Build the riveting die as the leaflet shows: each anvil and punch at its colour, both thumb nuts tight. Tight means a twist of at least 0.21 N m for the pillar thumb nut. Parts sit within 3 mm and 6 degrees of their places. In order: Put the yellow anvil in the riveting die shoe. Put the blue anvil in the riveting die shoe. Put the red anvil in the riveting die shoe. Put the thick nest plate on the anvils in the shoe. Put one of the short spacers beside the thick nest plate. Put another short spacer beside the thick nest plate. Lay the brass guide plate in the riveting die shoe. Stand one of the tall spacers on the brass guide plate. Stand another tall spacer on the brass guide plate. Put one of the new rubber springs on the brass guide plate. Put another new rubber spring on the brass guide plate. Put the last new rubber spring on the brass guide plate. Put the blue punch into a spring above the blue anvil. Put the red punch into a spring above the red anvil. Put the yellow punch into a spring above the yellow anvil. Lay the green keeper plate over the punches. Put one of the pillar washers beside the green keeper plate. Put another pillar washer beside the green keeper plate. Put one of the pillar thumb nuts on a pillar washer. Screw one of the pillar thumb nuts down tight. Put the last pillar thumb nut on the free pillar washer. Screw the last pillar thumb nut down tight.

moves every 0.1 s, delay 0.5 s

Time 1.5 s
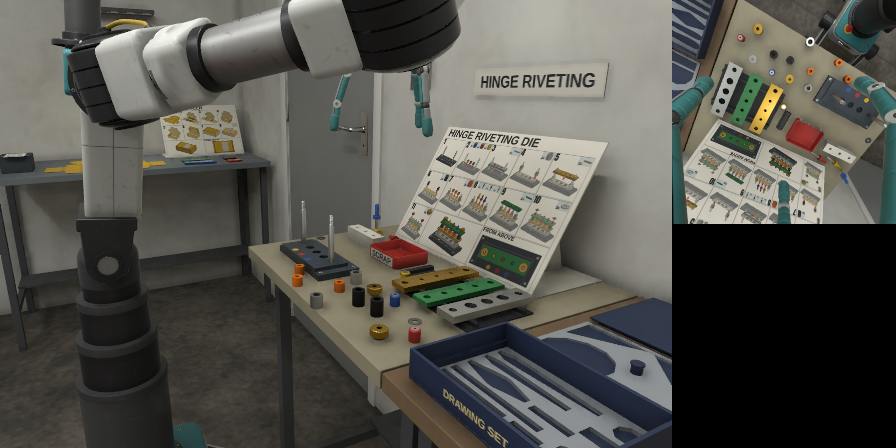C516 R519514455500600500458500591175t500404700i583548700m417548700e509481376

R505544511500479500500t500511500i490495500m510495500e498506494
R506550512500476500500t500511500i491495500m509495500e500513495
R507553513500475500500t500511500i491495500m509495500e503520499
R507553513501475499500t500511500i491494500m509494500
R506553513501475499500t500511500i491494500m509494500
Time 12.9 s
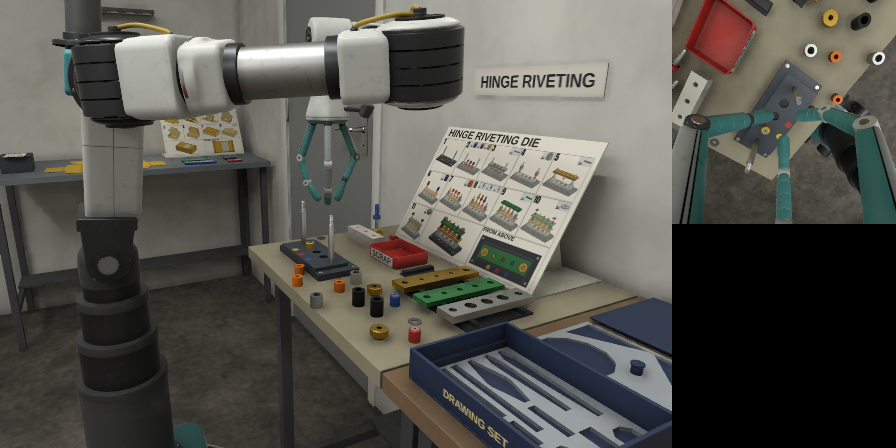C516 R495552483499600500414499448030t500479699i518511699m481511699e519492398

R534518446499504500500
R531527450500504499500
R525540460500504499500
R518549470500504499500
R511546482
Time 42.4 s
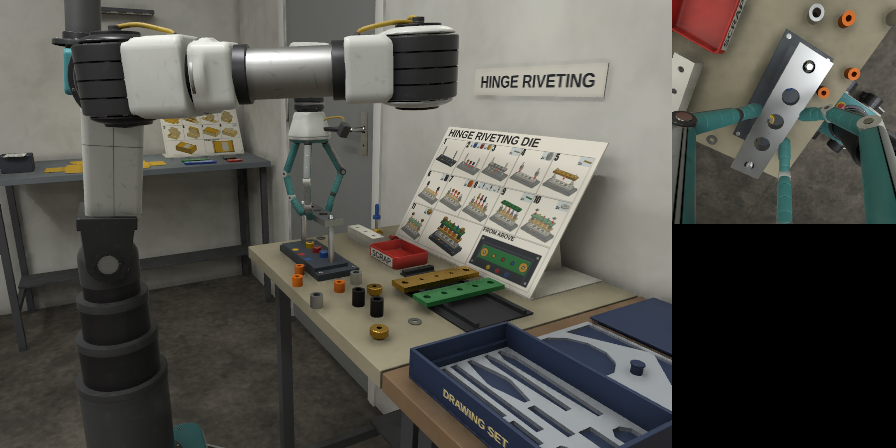C516 R483562495501600500411500455042t500466699i520513698m479513698e521493416

R499519500
R498523501
R498525501
R498526501
R499523501
R499519500
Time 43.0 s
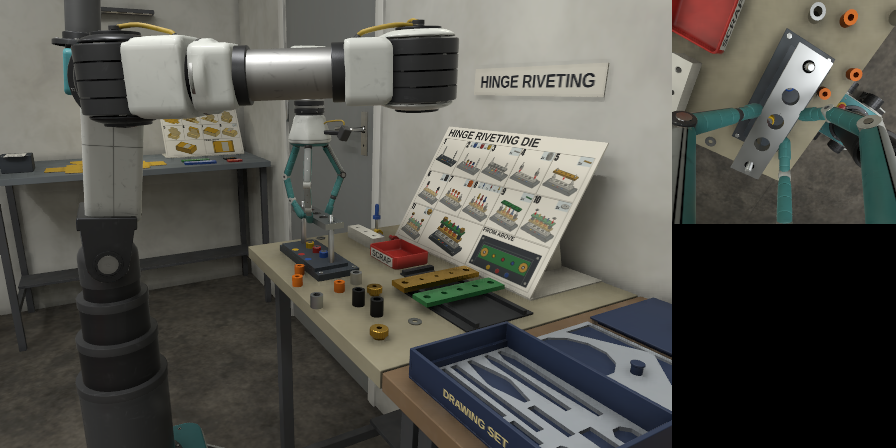C516 R483564495501600500411501455042t500466699i520513698m479513698e521494416

R499515500
R499512500
R499510501
R499509501
hold
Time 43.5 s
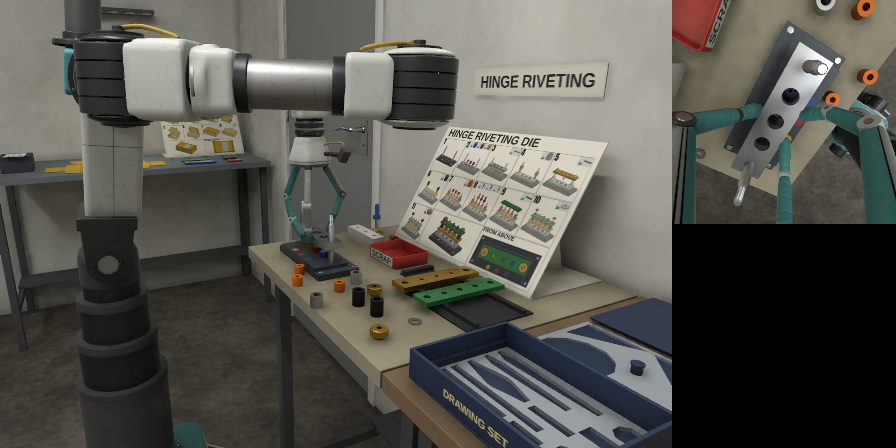C516 R483575495501600500411500455042t500466699i520513698m479513698e521501416

hold
hold
R499500500t500515497i497493498m503492498
Rt500505499i500497499m501497499
Rt500499500i501500500m499500500
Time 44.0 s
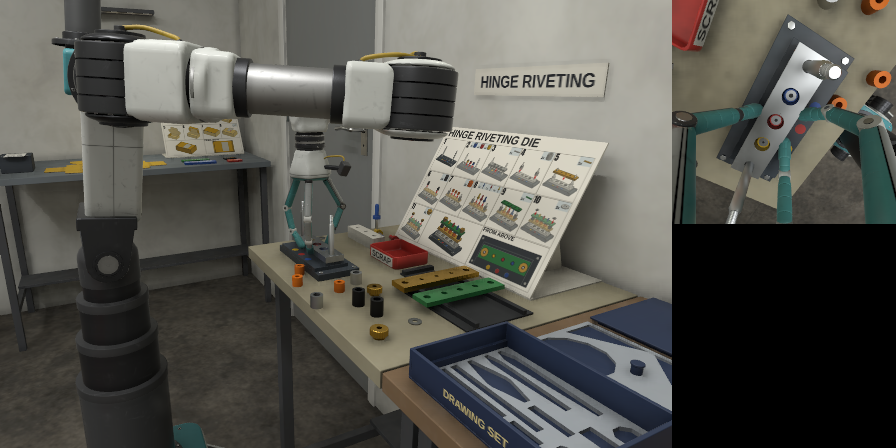C516 R483580495501600500411501455042t500466699i520513698m479513698e521503416

Rt500498500m498500500
Rt500498500i502500500m498500500
Rt500498500i503501500m497501500
Rt500495500i509504501m492503501
Ri514506501m487506501
Rt500498501i514506502m486506502
Rt500502501i512505502m488505502
R498499501500499500500t500503500i508503501m491503501
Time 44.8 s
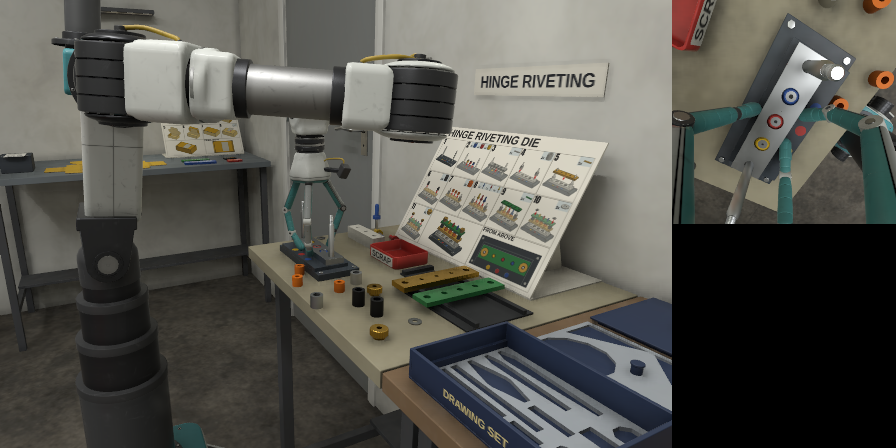C516 R483581495501600500411501455046t500463699i521514698m479514698e520503415

R498491501500498500500i506502501m494502501
R498479500500495500500t500501500
R499460500500492500500i497499500m503499500
R500444499500489500500t500502501i497500500m502500500e500469496
R504436494500486500500t500508500i493497500m507497500e499464489
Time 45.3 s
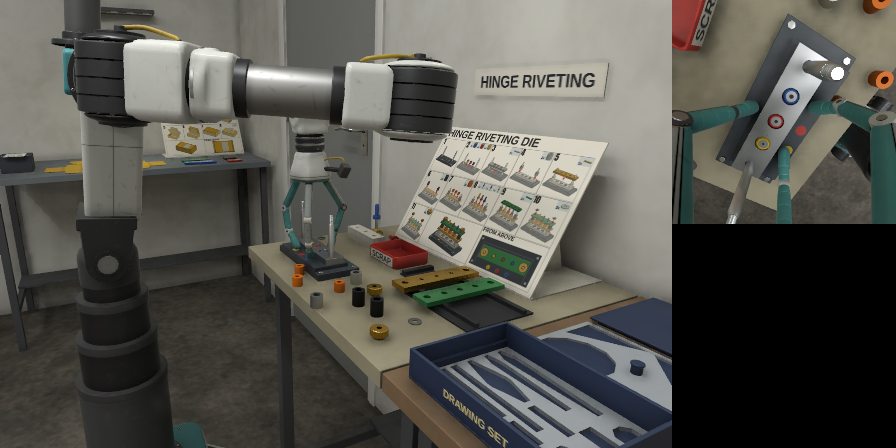C516 R483580495501600500411501455067t500460700i535520699m465520699e520503415

R510437486500484500500t500512500i489494500m511494500
R520451472500483500500t500512500i489494500m511494500
R530468460500483500500t500506500i489494500m511494500
R537489451499483500500t500503499i496498499m503498499
R539505449499484500500t500509497i490494497m510494497
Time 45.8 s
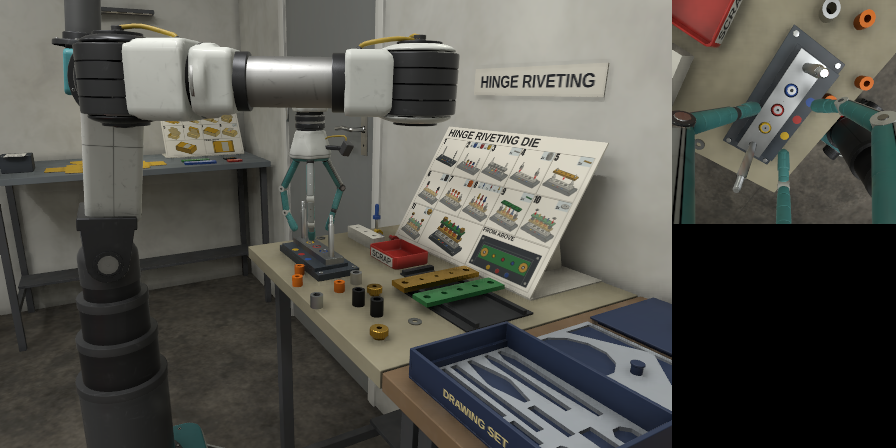C516 R484567495501600500415501447069t500463700i537521700m463521700e521498415

R536523453499484500500t500501500i497498500m503498500
R531538460500484500500t500503500i494496499m506497499
R521552472500484500500t500496501i502501501m498501501
R512559483500485500500e489524474
R505553492499487499500t500497501
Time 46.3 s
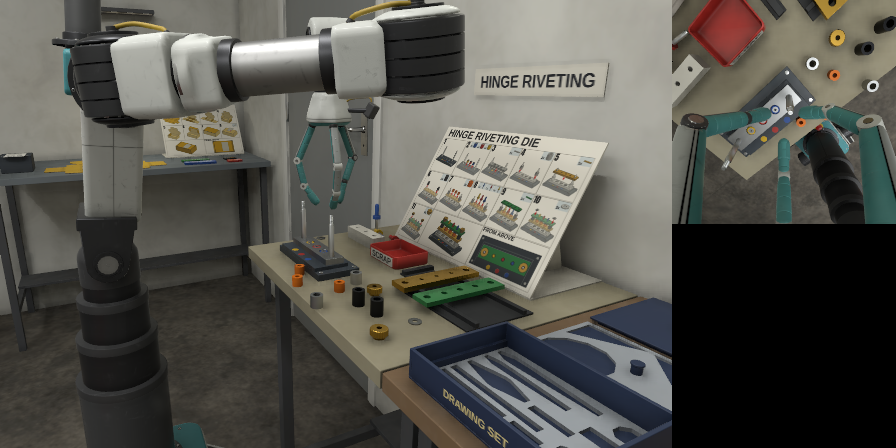C516 R494552481500600501431501428038t500477699i523513699m477513699e518489399

R501541497500491499500
R499524500500495499500
R499512500
hold
hold
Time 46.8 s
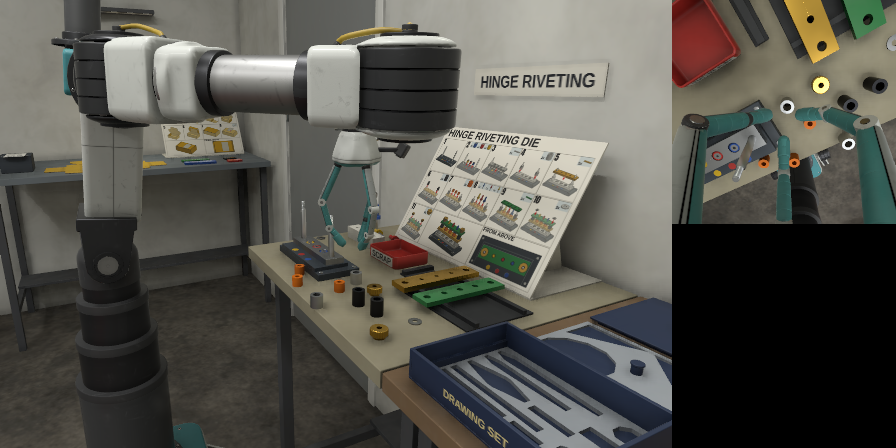C516 R505571467499600501448500414032t500477699i519511699m480511699e512499379

hold
hold
R498504500
R498510500
R498514500
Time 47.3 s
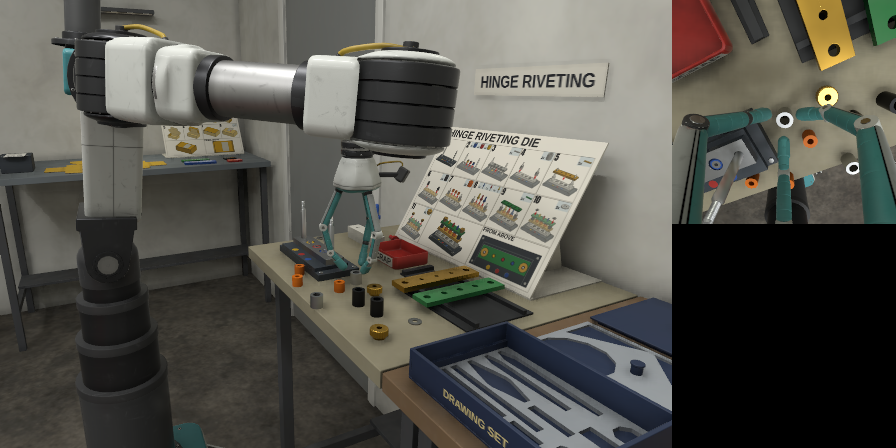C516 R505579467500600500454500411033t500477700i520511699m480511699e512503378

R499515501
R499510501
hold
hold
Rt500503500i498499501m501499501
Rt500509500i493496501m506497501
